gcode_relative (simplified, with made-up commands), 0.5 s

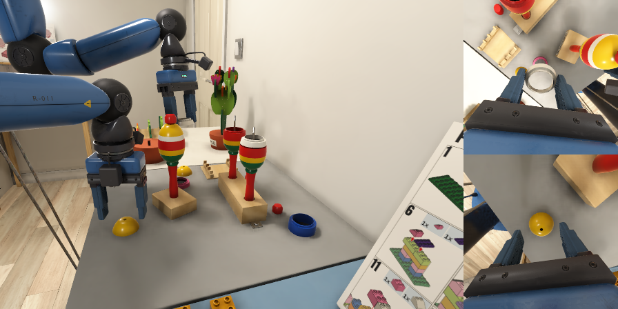R 289 -38 43, 0 0 -100, 97 -23 0, 67. L 438 132 191, 8 -11 -99, -80 -60 0, 55. Base. Camera 347 -536 339, 31 89 -34, 95 -31 4

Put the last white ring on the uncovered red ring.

T2 G91 G1 X87.9 Y-46.6 Z39.8 A4.9 B3.5 C0.1 S45.9
